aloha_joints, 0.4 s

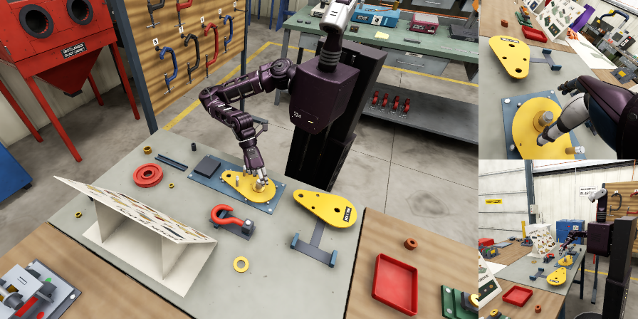R joints 58 45 -70 132 67 -63 27, 350 -1 102, -19 13 -97, 51 86 2, 81, tips 13 -10 103, 20 89 104, 5 89 106, -9 34 55, -18 33 50. Torso joints 682. Base. Camera 844 371 787, -50 -50 -71, -72 70 2
[1.014, 0.786, -1.214, 2.307, 1.172, -1.094, 0.468, 1.00, 0.013, -0.010, 0.103, 0.020, 0.089, 0.104, 0.005, 0.089, 0.106, -0.009, 0.034, 0.055, -0.018, 0.033, 0.050, 0.682, 0.000, 0.000, 0.000]

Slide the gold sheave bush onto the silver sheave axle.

[1.021, 1.015, -1.171, 2.272, 1.340, -0.995, 0.344, 0.77, 0.013, 0.002, 0.105, 0.020, 0.080, 0.106, 0.005, 0.079, 0.105, -0.009, 0.034, 0.055, -0.018, 0.033, 0.049, 0.680, 0.000, 0.000, 0.000]
